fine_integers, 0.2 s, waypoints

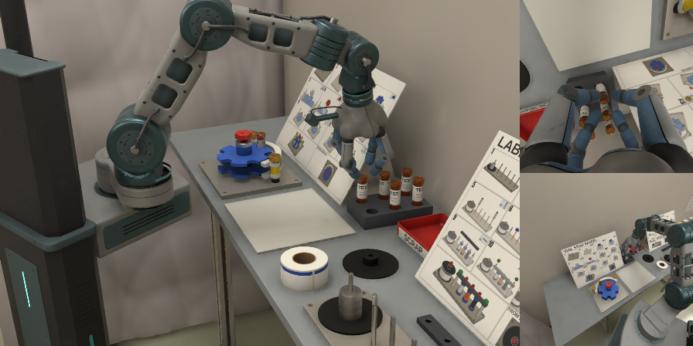R 361 -415 115, 23 7 -97, 97 6 24, 35, tips 0 -27 158, 27 0 158, 0 27 158, -27 0 157. Base. Camera -757 -1177 687, 66 63 -40, 68 -73 -4
36074,-41467,11528,20444,21935,3201,3465,0,-2691,15775,2653,0,15781,0,2674,15789,-2703,0,15717,0,0,0

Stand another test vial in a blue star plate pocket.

36071,-41480,11102,20448,21936,3202,3460,0,-2686,15777,2643,0,15785,0,2665,15793,-2680,0,15720,-2,-3,0
